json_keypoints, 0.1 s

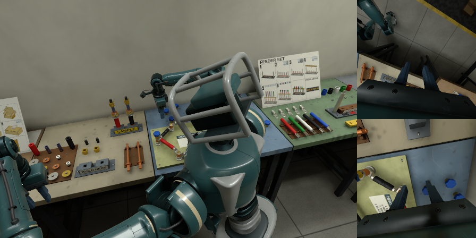R 530 -232 98, 0 0 -100, 82 -57 0, 47. L 371 449 267, 0 -1 -100, 43 90 -1, 33. Base. Camera -190 444 822, 52 -59 -62, -78 -62 -6
{"right": {"points": [530.5, -232.5, 217.6, 502.6, -213.1, 97.7, 557.8, -251.5, 97.5]}, "left": {"points": [371.8, 449.7, 387.2, 382.8, 472.8, 267.0, 359.9, 425.1, 267.4]}, "base": [0.0, 0.0, 0.000]}

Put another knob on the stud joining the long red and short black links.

{"right": {"points": [563.5, -286.8, 205.1, 533.8, -271.6, 85.0, 593.7, -302.3, 85.2]}, "left": {"points": [371.7, 449.8, 387.2, 382.6, 472.9, 267.0, 359.7, 425.2, 267.4]}}
